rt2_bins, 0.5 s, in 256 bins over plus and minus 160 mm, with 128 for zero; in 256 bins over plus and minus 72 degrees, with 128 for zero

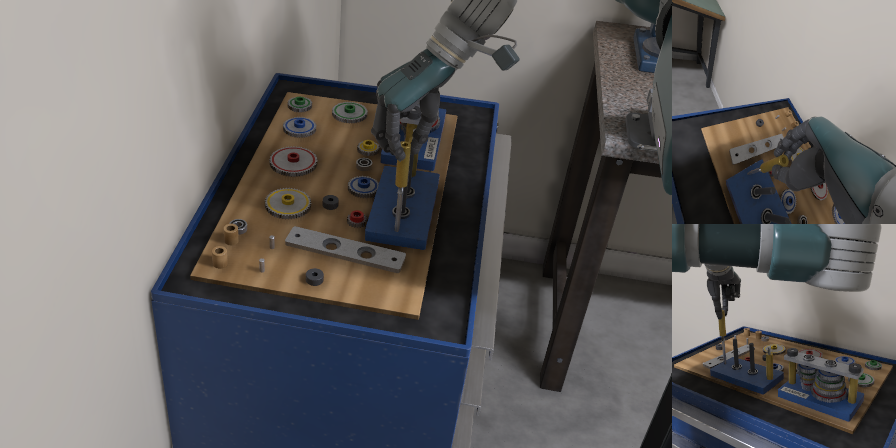R 422 -45 183, -1 0 -100, 83 56 0, 10, tips 16 33 125, 24 57 126, 6 59 126, -10 43 57, -22 41 52. Base. Camera 334 950 831, 14 -77 -62, -98 -21 3

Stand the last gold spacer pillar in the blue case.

0 127 128 121 128 128 128 255 128 128 128 128 128 128 128 128 128 128 128 128 128 128 128 128 128 128
